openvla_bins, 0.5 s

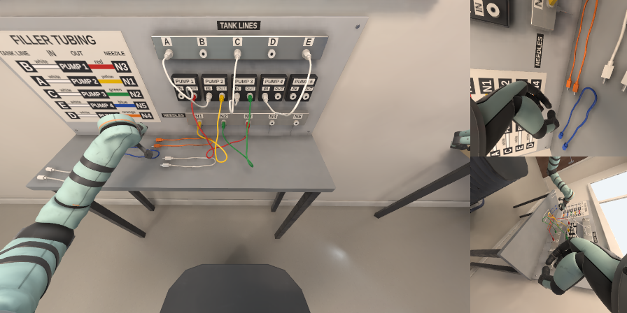R 439 -17 303, 12 22 97, -97 -20 17, 0, tips 15 31 91, 16 48 92, 6 37 63. L -357 -58 572, -56 42 72, -14 80 -58, 0, tips 15 -30 90, 16 -48 92, 6 -37 63. Base. Head 0 43. Camera 1370, 0 -64 -76

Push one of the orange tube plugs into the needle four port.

129 128 128 128 128 128 0 128 128 128 128 128 128 128 128 128 136 125 201 131 100 101 37 128 135 128 127 122 127 128 128 128 128 128 128 128 128
